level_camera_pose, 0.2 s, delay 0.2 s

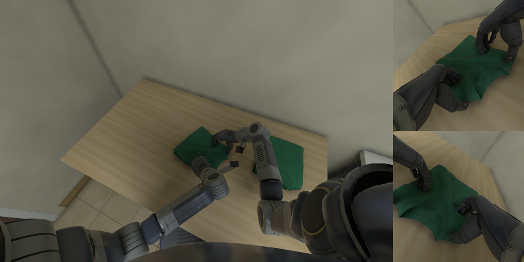R 125 721 376, -12 99 -10, -81 -4 58, 60, tips 15 9 124, 21 85 125, 4 85 125, -12 85 122, -27 85 110. L 38 721 262, 10 99 12, 55 4 -83, 60, tips 15 -9 125, 21 -84 125, 4 -84 125, -12 -85 122, -28 -87 109. Base. Camera 1548, 0 83 55, 100 0 0
R531680344488599490419496558060t500500500i500500500m500500500r500500500l500500500 L509680316510599512555504417060t500500500i500500500m500500500r500500500l500500500 B500500500

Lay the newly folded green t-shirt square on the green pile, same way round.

R531683344488599490419496558061l500503499 L509682316510599512555504417061
